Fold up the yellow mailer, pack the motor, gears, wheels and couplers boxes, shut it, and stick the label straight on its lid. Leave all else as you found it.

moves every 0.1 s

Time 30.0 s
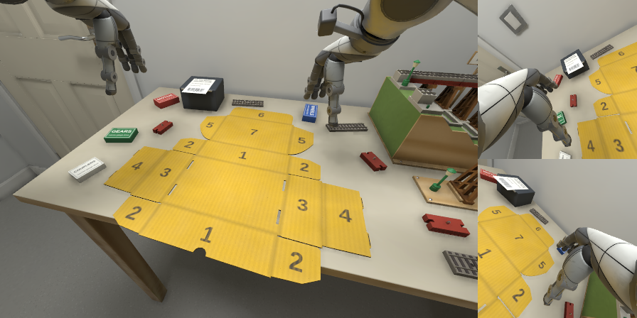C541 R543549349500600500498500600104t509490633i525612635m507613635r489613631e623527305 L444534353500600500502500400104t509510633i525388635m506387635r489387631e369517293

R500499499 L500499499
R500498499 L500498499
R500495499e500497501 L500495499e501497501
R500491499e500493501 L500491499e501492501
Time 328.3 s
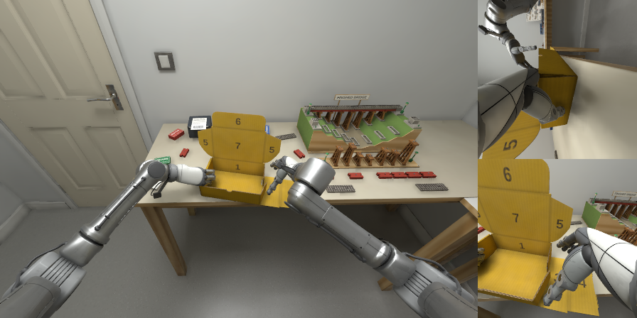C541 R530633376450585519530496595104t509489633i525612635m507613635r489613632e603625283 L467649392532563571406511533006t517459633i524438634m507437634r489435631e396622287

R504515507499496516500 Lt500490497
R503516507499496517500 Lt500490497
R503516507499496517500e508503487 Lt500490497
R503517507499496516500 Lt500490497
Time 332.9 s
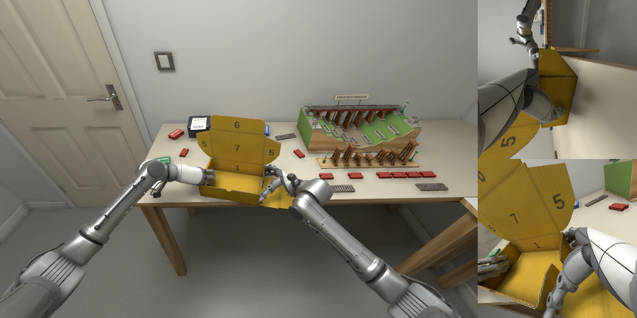C541 R519647381416553512519508598104t506467619i525632620m507634619r489633619e598633273 L467649393532563571406511533006t517459633i525438635m507437635r489435631e396621287

Rt499514508i500495504r500497502 Lt501489496
R496500500t499511507m500497502r500497502 Lt501489497
Rt499509505i500496502m500498501 Lt501489497
Rt499507504i500498501m500499501 Lt501489497
Rt500505503 Lt501489496
Rt500504502i500499501m500500501 Lt501489496
R496500500t500503501 Lt501489496
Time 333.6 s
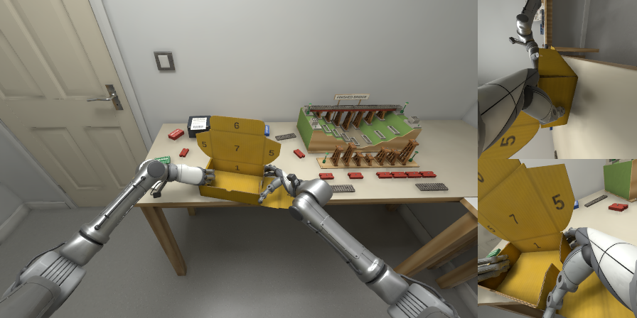C541 R519647381416553512519507598104t506467619i525633620m507634621r489630621e598633273 L467649393532563571406511533005t517459633i525438635m507437635r489435631e396621287

Ri499500500 Lt501490496
Rt500504502i500499500m500499500 Lt501490497
Rt500504502 Lt501490497
Rt500506503i500498501 Lt501489497
Rt499512507i500494503m500496501 Lt501489496
Rt499520510i499490505m500494502 Lt501489496
Rt498523512i499488506m500493503 Lt501489496
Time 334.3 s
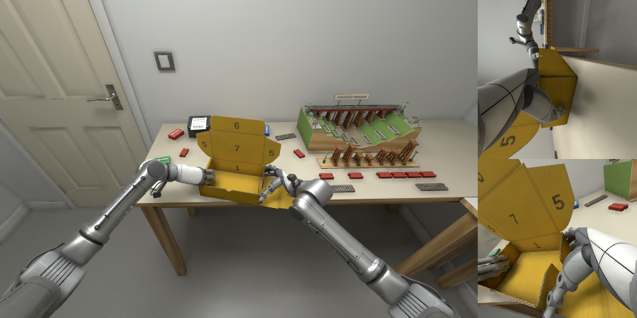C541 R520647381416553512519507598104t507469620i525632621m507633621r489630621e598633273 L467649393532563571406511533005t517459633i525438635m507437635r489435631e396621287

Rt498522511 Lt501490497
R496499501t498520510m500494502r500499501 Lt501490497
Rt498518509i500491505m500495502 Lt501490497
R496500502t498516508i500492504 Lt501489496
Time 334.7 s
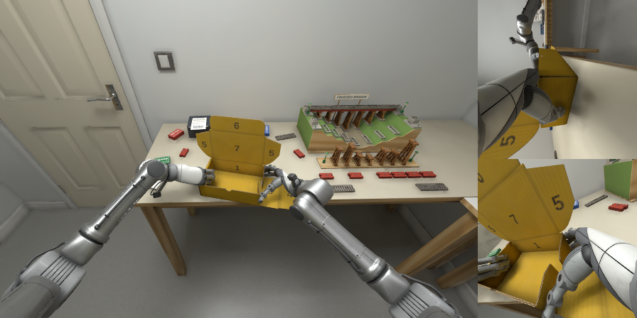C541 R520647381416553512518508598104t507470621i525631621m507632621r489629621e598633273 L467649393532563570406511533006t517459633i525438634m507437635r489435631e396621287

Rt499514507i500493503m500496501 Lt501489496
Rt499513507i499494503 Lt501489496
Rt499512506m500497501 Lt501490497
Rt499511506i499495503 Lt501490497
Rt499511506 Lt501490497
Rt499511506 Lt501489496
Rt499511506r500499500 Lt501489496
Rt499511506 Lt500493498i499503499
Rt499510506 L501506498t500498500i500501500m500501500
Rt499510506i500495502 L501504498t500501500i500499500m500499500
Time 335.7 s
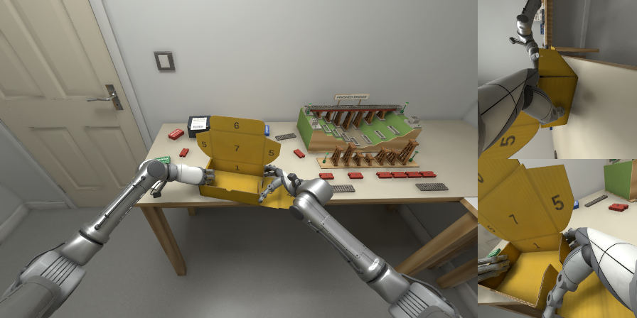C541 R520647381416553512519507598104t506469621i525631621m507632621r489628622e598633273 L467649393532563570406511533006t517460633i524438635m507437635r489435631e396621287

Rt499510506 L501503498r500499500
Rt499510505 L501501499t500500499i500499500m500498500r500498500
Rt499510505i499496502 L501500500t500500499i500498500m500498500
Rt499510505 L502499502t500502500i500496500m500496500r500496500
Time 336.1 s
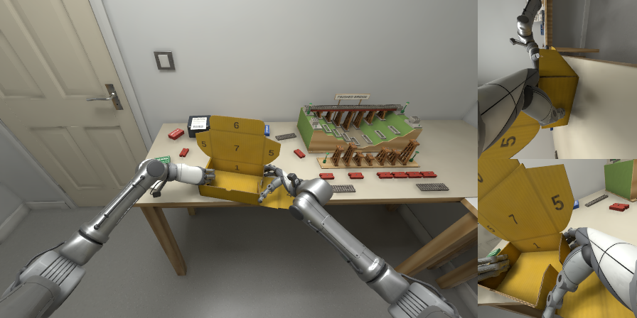C541 R520647381416553512519508598104t506469621i525631621m507632621r489628622e598633272 L467648392533563571407511534010t516463633i525437635m507436635r489434631e396621287

Rt499510506 L502498504501500500500t499506500i500492500m500494500r500494500
Rt499510506 L503498506500500500500t499508501i500491501m500494501
Rt499508505 L503497507500500500500t499507501i500491501r500497501
Rt498505502i500498501r500500501 L502497506499500500500t499505501
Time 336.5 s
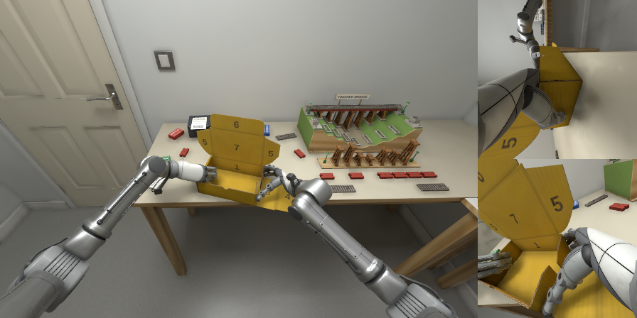C541 R519647381416553513519508598104t507477626i525628623m507630622r489628622e597634272 L468648395533563570407511534025t515470634i525429635m507430635r489428631e398620289

Rt498501501r500505496 L501497503t500502500i501500500
R500499499t498499500i500500501 Lt500499500i500503500
Rt498497498i500501500 Lt500498500
Rt499496498i500502500m500501501 Lt500498500
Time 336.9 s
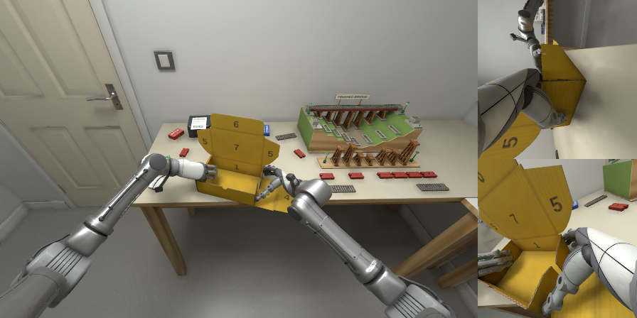C541 R519647381416553513520508598104t507478628i525628624m507630622r489632618e597634271 L468647396533563570407511534028t515472634i525428635m507429636r489428632e398619290

Rt499492496i500504498m500503500
Rt499493496i500504498 Lt500498500
L501499498
Rt500498498
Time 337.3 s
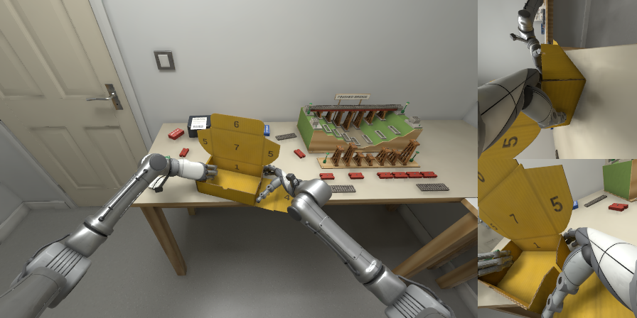C541 R519647381416553513520508598104t506470623i525632622m507632622r489633618e597634271 L468647396533563570407511534026t515471634i525428635m507429636r489428632e398619290

L500499498
hold
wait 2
L499499501
L499499504500501500500
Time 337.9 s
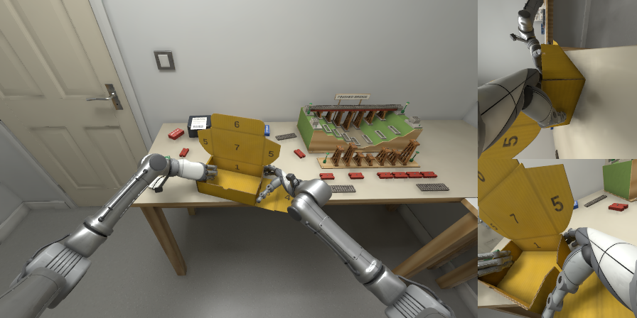C541 R519647381416553513520508598104t506469622i525632622m507632622r489633618e597634271 L468647396533563570407511534025t515470634i525428635m507429636r489428632e398619290

L499499505500502500500
L498499505
L498500504501501500500
L499501503
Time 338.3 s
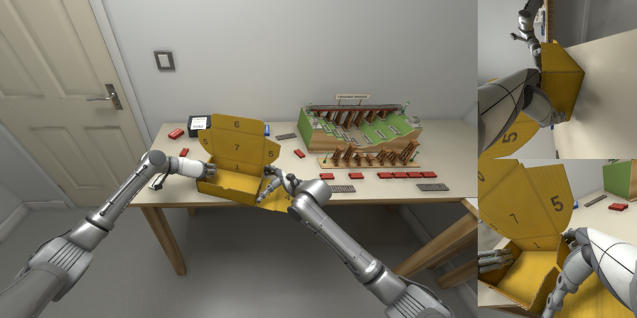C541 R519647381416553513520508598104t506469622i525632622m507632622r489633618e597634271 L467647398535563569407512536025t515470634i525428635m507429636r489428632e399618293

L499502501501501500500
L499502500
L500503499501500500500
L500504499502500500500
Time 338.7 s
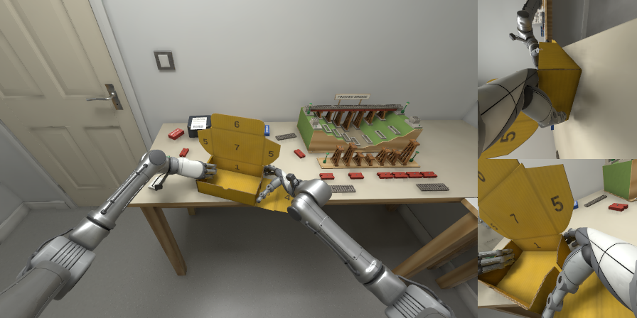C541 R519647381416553513520507598104t506469622i525632622m507632622r489633618e597634271 L467649400536562570408511537025t515470634i525428635m507429636r489428632e400618293

L499505499502500500500
L499507499502500500500
L499509499503500499500
L499510499
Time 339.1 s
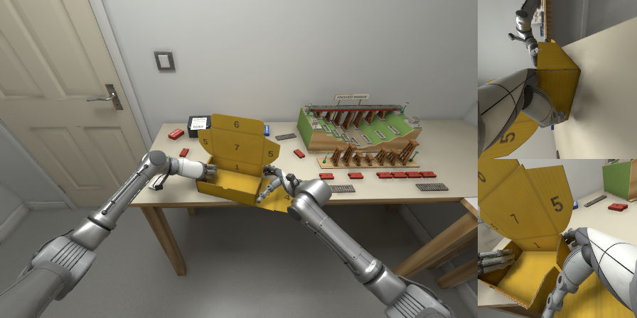C541 R519647382416553513520507598104t506469622i525632622m507632622r489633618e597634272 L467649400535562570408511537025t515470634i525428635m507429636r489428632e400618294

L499512499504500499500
L499513499
hold
hold
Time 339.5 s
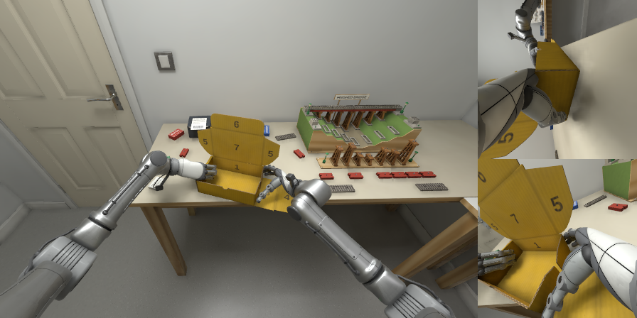C541 R519647382416553513520507598104t506469622i525632622m507632622r489633618e596634273 L467650400535562570407511536025t515470634i525428635m507429636r489428632e400618294

hold
R514497497t500501502i500498502m499498502r500499501 L498499498503501499500t500501500i500499500m500499500r500499500
R527494492501500500500t501506503i500495504m499494504r500496504 L498487497499501500500
R528492488504499498500t501510504i500491507m500491507r500493506 L499477496496500501500t499504500i500496500m500496500r500496500
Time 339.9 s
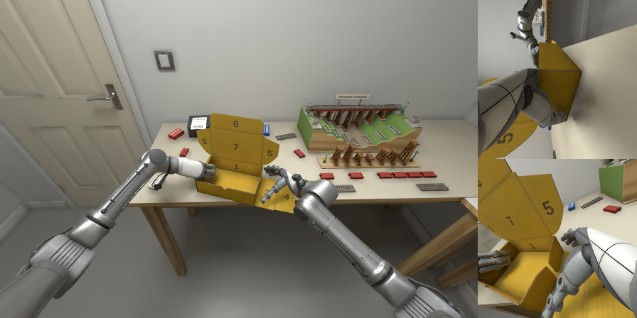C541 R525646380416553514520507598104t507472625i525630624m506630624r489632619e602632269 L467648399534566567408511536026t515471634i525428635m507428636r489427632e399616294

R522490484508498496500t501511504i500489507m500489507r500490508 L500473493493500503500
R514489481512497494500i500488507m500489507r500489508 L500476492491500504500
R509491480514497492500i500489507m500489507r500488507 L500478493489499505500
R506492481516496492500i500489505m500489504r500488505 L500479493488499506500
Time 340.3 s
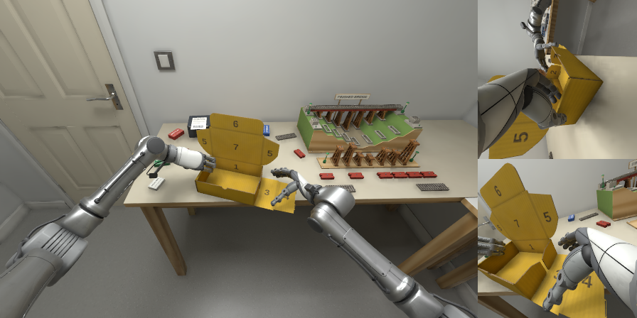C541 R532642373421558520517489598104t508483630i525617632m506617633r489619629e609632260 L466638396529576557406511534033t514474635i525424635m507425636r489424632e396610299

R505492481516496492500t500502500i500489503m500488502r500489503 L501481494487499506500
R506492480516496492500t501505502i500489501m500488500r500489501 L503485495487498505500t499504500i500496500m500496500r500496500
R507492479516496492500t501507503i500491500m500489500r500490500 L506488497488497505500t499507500i500493500m500493500r500493500
R506494479516496492500t501508503i500492500m500489500r500489500 L510492498489496505500t498510500i500490500m500490500r500490500
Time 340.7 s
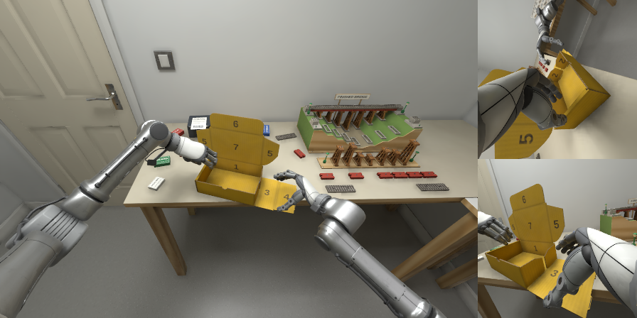C541 R535639366427562529509467594102t508486631i525604635m506604635r489606631e612632249 L467633394522587544405509530037t514476635i525422636m507423636r489422632e397602305

R506496480516496492500t501509502i500491500m500489500r500489500 L513495500489496505500t498510500i500490500m500490500r500490500
R506503479515496493500t501509501i500490500m500489500r500489500 L513498500488496505500
R506511479514496493500t501507501i500489500m500489500r500489500 L512497501489495505500
R506514479514496493500t501507500i500489500m500489500r500489500 L512497500489495505500
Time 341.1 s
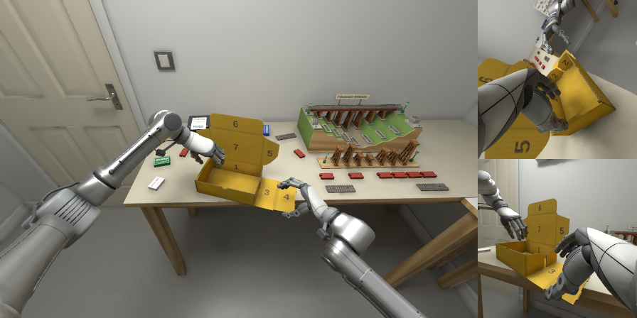C541 R538640356433562541497443582076t510498633i525591635m506589635r489591631e613633238 L472631394511596527402505521059t512487635i525411636m507412636r489411632e403597312

R506514478514497493500t501509500i500489500m500489500r500489500 L512497500489495505500
R506514478514497493500t502511500i500489500m500489500r500489500 L513499500489496505500
R506514479514496493500t502511500i500490500m500495500r500494500 L513503500490496504500
R506514480513496493500t502511500i500495500m500495500r500495500 L511519498
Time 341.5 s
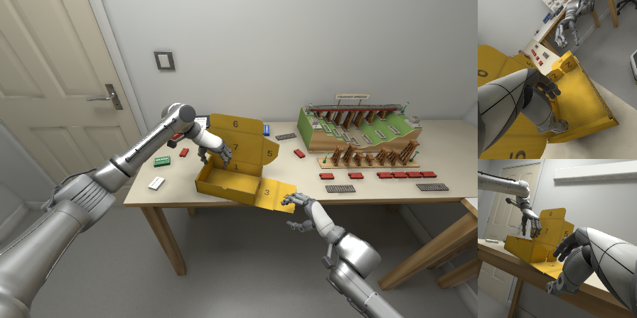C541 R541646348438560551486427567051t512509633i525577635m506576635r489578631e612633226 L478632394503599511401501514059t512487635i525411636m507411636r489411632e412592318

R506513480513497493500t502511500i500496500r500496500 L510535496
R506513480514497493500t502511501 L509542495500500500500
R506513480514496493500t502511501 L508540496
R506513480514496493500t500504500i500497500m500498500 L506530497
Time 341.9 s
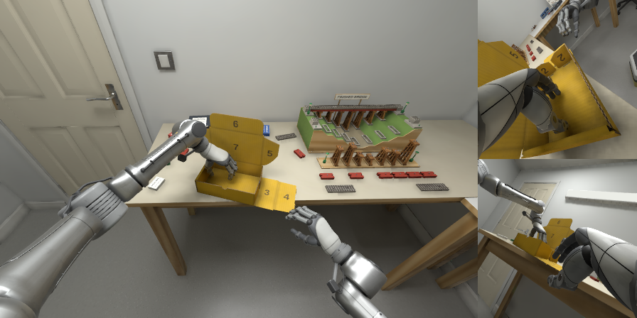C541 R545652339442554561474417550035t514522634i525574635m506574635r489574631e612632218 L482649392502600510401501514059t512487635i525411636m507411636r489411632e417599317

R506512482513497493500t501516497i499490498m500495499 L501520498
R503507489508498496500t500502500i500501500m500501500 L499510499
Rt500506499i500499500m500500499 Lt500500499
Rt499496501i501506501m500503501 Lt500499499
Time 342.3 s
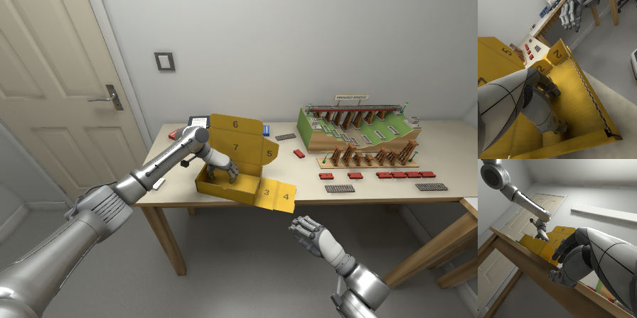C541 R546656335443550566468413538026t515530634i524571635m506573635r489574631e611632216 L483652393503599510401501514060t512488634i525412635m507411636r489411632e419600317

hold
R500500500
hold
R499507502502502502500 Lt500498500
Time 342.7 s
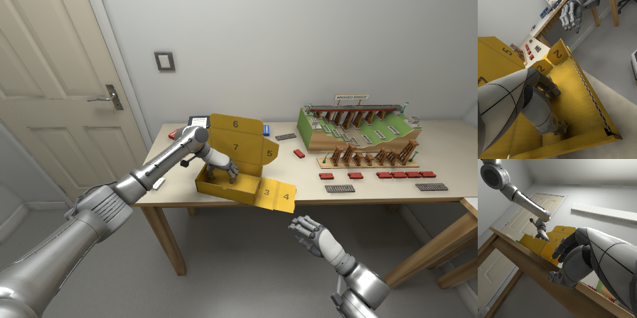C541 R546656335443550565468413538029t515528634i525573635m506574636r489574631e611632216 L483652393503599510401502514060t512488633i525412635m507411636r489411632e419600317

R496522505507507505500
R494529510509509507500 Li500498501
R493527514509509506500
R494519522507507504500 Lt500497501
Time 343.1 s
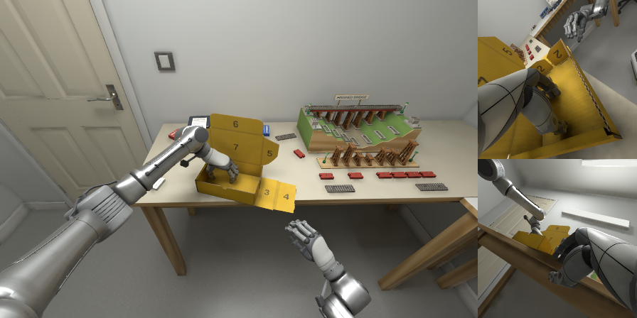C541 R545664339447538575478408531029t515528634i525574635m506574636r489574631e594642217 L483652393503599510401502514060t512488633i525412635m507411636r489411632e419600317

R494509531504504502500
R495499534501503501500
R496492529499503500500
R496483520
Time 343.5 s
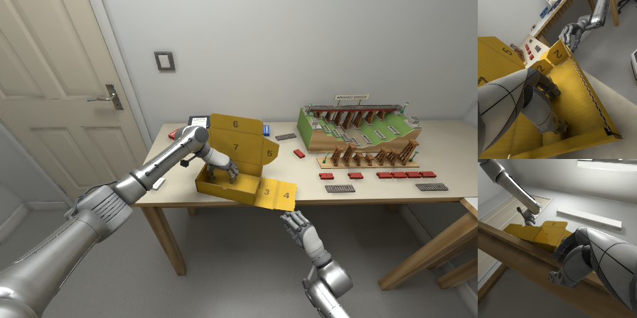C541 R543667353451532581483405528029t515528634i525574635m506573635r489574631e587645228 L483652393503599510401502514059t512487634i525412635m507411636r489411632e419600317

R497471510498498499500
R499466504496493497500
R500469503495488496500 Li501499501
R501474503495485496500m500501500
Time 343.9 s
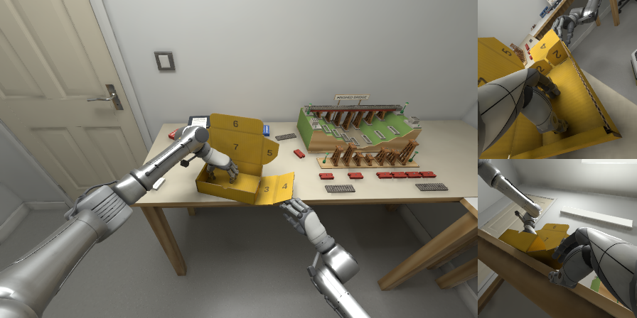C541 R542655356447537576478407530029t515528634i525574635m506573635r489574631e598641232 L483652393503599510401502513059t512487634i524411636m507411636r489411632e419600317

R501478503495484496500 Li502499501
R500479503495483496500t500499500i500501500m500502500r500501500 Li502498500
R500480504495483495500m500503500
R501480504496484495500t500497500i500503500m500505500r500503500 Lt500498500
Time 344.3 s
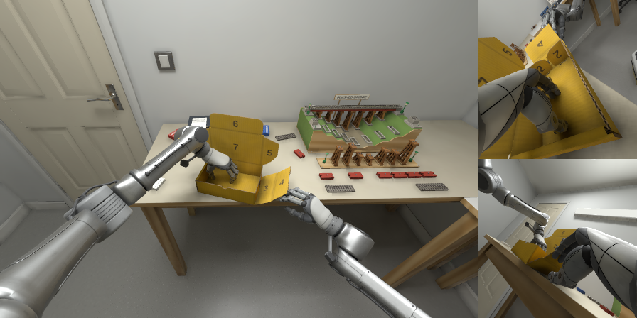C541 R542646357433546558465411530030t515528634i525574635m506573635r489574631e619628246 L483652393503599510401502513059t512487634i524412636m507411636r489411632e419600317

R501481504496484494500m500505500 Lt500498499
R499483505496484494500t499497500i500503500m500506500r500503500 Li502498500
R496484506497486496500t499497500i500503500m500506500r500503500
R492485507498489497500t499497500i500503500m500507500r500503500
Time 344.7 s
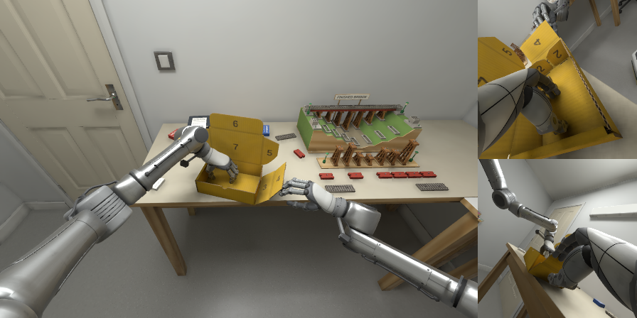C541 R541639358426555539452416525037t514525634i525577635m506578635r489578631e630612262 L483652393503599510401502513059t512487634i525411635m507411636r489411632e418600317

R487487507499491498500t499496500i500504500m500507500r500504500
R483489507500492500500
R482490508500493500500t499496500i500504500m501506500r500504500
R486492506500495500500
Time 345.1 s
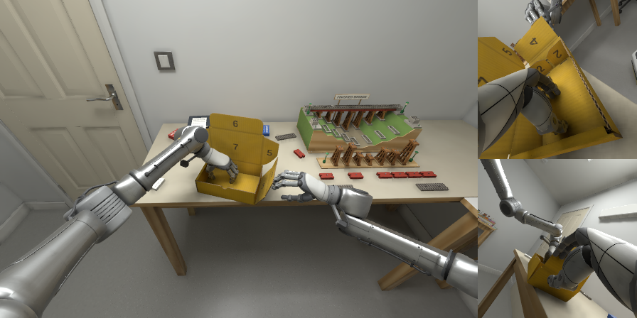C541 R536634360422556528447417519046t514521634i525581635m506584635r489582631e629607273 L483652393503599510401502513059t512487633i525411635m507411636r489411632e418600316

R493496503 Lt500499501
Li501499501
Rm500500501
hold
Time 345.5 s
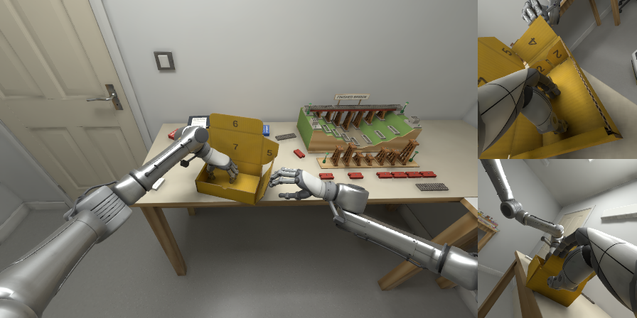C541 R533632361421556525447417518051t513518634i525583635m507588635r489584631e628606275 L483652393503599510401502513059t512487634i525412635m507411636r489411632e418600316

Rm499498501
hold
R497500500m499497500
hold
Rm500498500
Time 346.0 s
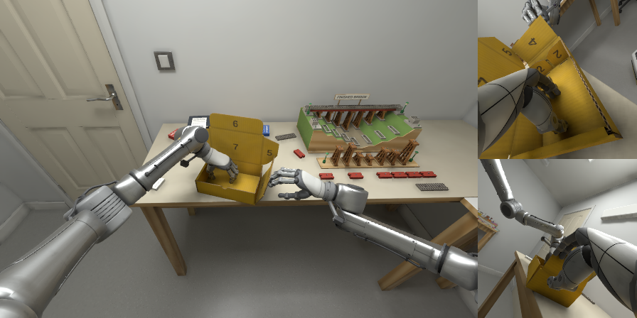C541 R533632361421556525447417518050t513518634i525584635m506585636r489584631e628607275 L483652393503599510401502513059t512487634i525412635m507411636r489411632e418600317

hold
hold
R489499505t500497500i500503500m500503499r500503500 Li502498501
R478499510500499501500t500498500i500502500m500502499r500502500
R473500512t499495500i500505500m500506499r500505500
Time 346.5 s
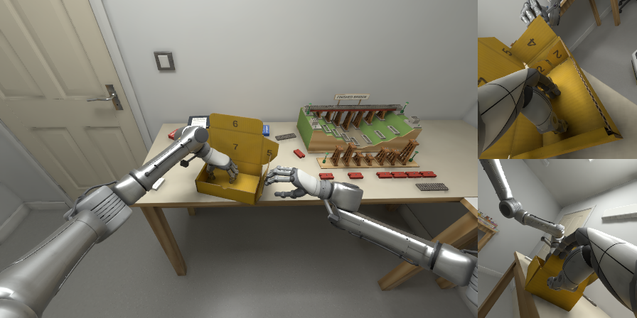C541 R528632364420555525448417517052t513517634i525585635m506585635r489586631e625608279 L483652393503599510401502513059t512487634i525412636m507411636r489411632e418600317

R472502512500499500500t500499500i500502500m500501500r500501500
R470507511500500498500t499496500i499506500m500504500r500504500
R470511510499500495500t500499500i499503500m500501501r500501500
R478509507497500489500t500498500i499505500
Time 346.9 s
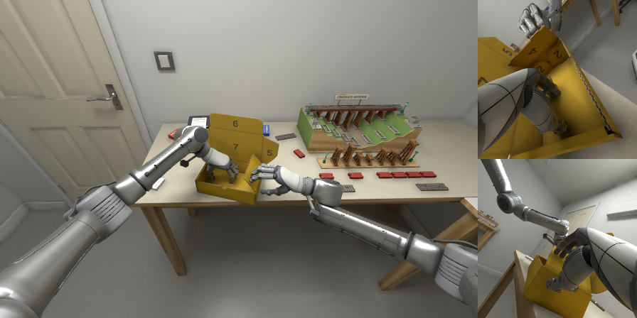C541 R516635368422558523445418517059t512513634i525589635m506588635r489589631e617611286 L483652393503599510401502513059t512487634i525412636m507411636r489411632e418600316

R487505504495500483500t500501500i500499500m500499501r500498500 Lt500499499
R493503502495500481500t500505500i500497500 Li501497500
R495504501495500482500t501509500i500494500m500499500r500495500
R495505501495500482500t500508500
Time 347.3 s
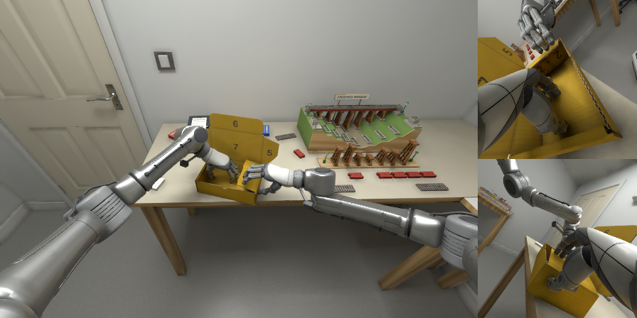C541 R513638369439577518426436523055t513516634i524587635m506588635r489587631e620596297 L483652393504599510401502513059t513487633i525412635m507411636r489411632e418600316

R495504501495500483500t500507500i500496500m500497500r500495500
R495505501495500483500t500506499i500497500r500496500
R496506501495500484500t500506499i500497500m500496500 Lt500499501
R497505500495500486500t500506499i500496500m500496500r500497500
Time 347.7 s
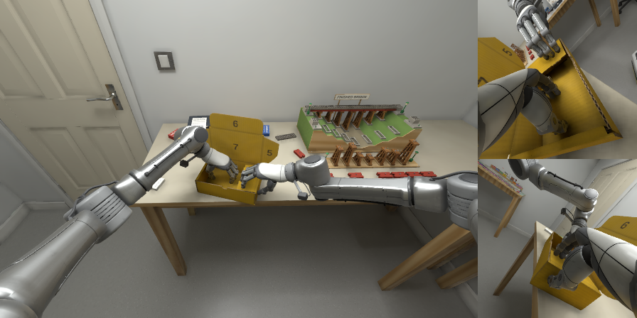C541 R512641370460591512413458527047t514521634i524583635m506585635r489581631e618576309 L483652393504599510401502513059t513487633i525411635m507411636r489411632e418600316

R498505500496500488500t500505500m500496500
R498505500496499488500t499504500i500496500r500497500
R498505500496499487500t499504500m500496500r500497500
R495506502495500485500t499504499i500496499m500496499r500497500
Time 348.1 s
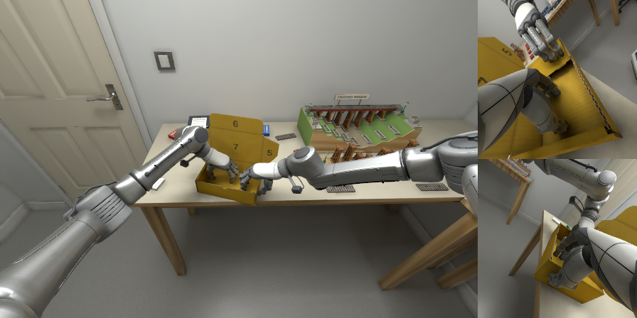C541 R513643369478597506407477528041t514524634i524580635m506582635r489578631e610560319 L483652393503599510401502513059t513486634i525411635m507411636r489411632e418600316

R494508503495500484500t499505499i500496499m500496499r500497500 Lt500501500
R497507503497500488500t499505499
R499507502498500493500t499507499m500499500r500499500
R501508501499500498500t499508499
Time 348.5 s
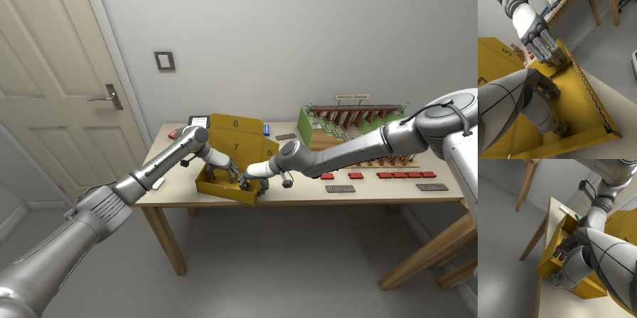C541 R513646370495600501405495529037t514525633i524577634m506579634r489576631e598547326 L483652393503599510401502513059t513486634i525411635m507411636r489411632e419600316

R502508500500500501500t499508498i500498500m500499500r500499500
Rt499509498i500497500m500498500
R500503499t498508499i500495500m500497500r500498500
Rt498508499i500495500m500497500r500497499
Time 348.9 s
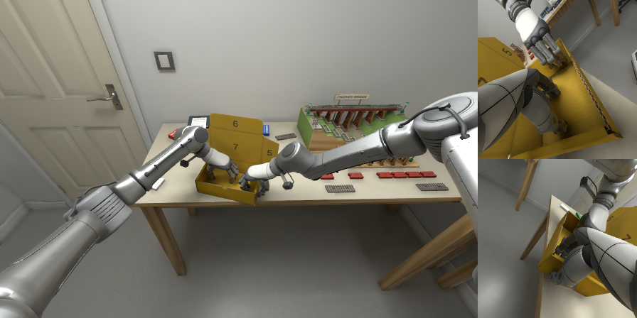C541 R513648370494600502405494530031t515529633i525576635m506577634r489575631e599549326 L483652393503599510401502513059t512487634i525412635m507411636r489411632e418600316

Rt498509498i500494499m500497499
Rt498512498i499494499m500496500r500497499 Li502497501
Rt498513497i499493499m500496500r500498500 Lt500502501
Rt498514497m500496500
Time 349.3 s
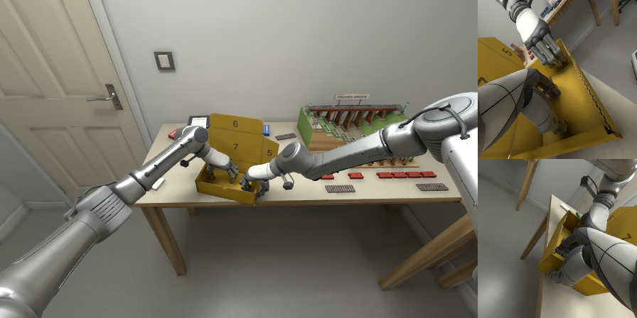C541 R514649370494600501405494530026t515531633i524572635m506574635r489573630e599549326 L483652393503599510401502513059t512487634i525412636m507411636r489411632e418600316

Rt498516496i500492499m500496499
Rt498517495i500492498m500496499r500499500 Lt500502500
Rt497513496i500494498 Li502496500
Rt496508498i500499499m500499500
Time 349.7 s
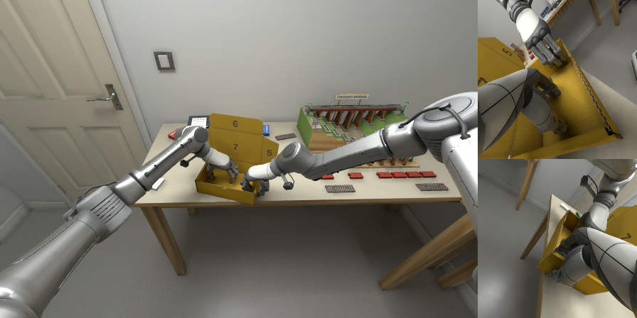C541 R514649370495600501405494530022t516532633i525570634m506571634r489571631e599549326 L483652393503599510401502513059t512487634i525412636m507411636r489411632e418600316

Rt497513497i499496499m500498500
Rt498521493i499492498m500496499r500498500
R498501499t498523492i499491497 Lt500502499i502496500
Rt498525491i499490497m500495498
R498501499t498525492i499489497m500494498r500498500
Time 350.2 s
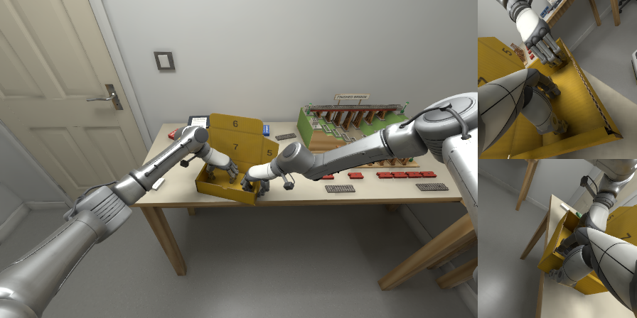C541 R514649370494600502405494530020t516533633i525569634m507570634r489570631e599549326 L483652393503599510401502513059t512487633i525411635m507411636r489411632e418600316

R499501499t497525491i499488497r500497499
R500501499t497526490 Li501496501
Rt497526490i498487496m499493498r500497499
R500502499t497528489i498485495m499492497 Lt500502501
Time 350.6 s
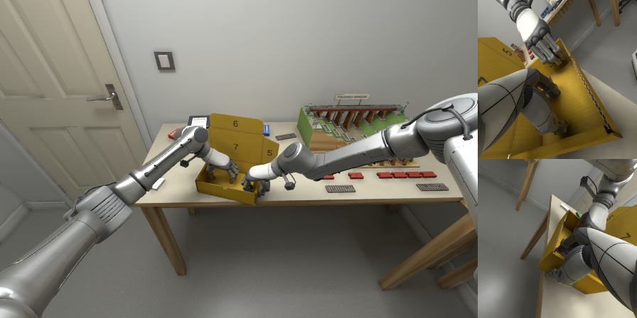C541 R515649370494600502405494529019t516535633i525569635m506570634r489570631e600549325 L483652393504599510401502513059t513487633i525411635m507411636r489411632e418600316

Rt497529489m500491497
R501502499t497529488i498484495r500497499
Rt497530487i498483494m500490496r500496499
Rt497531487i498482494
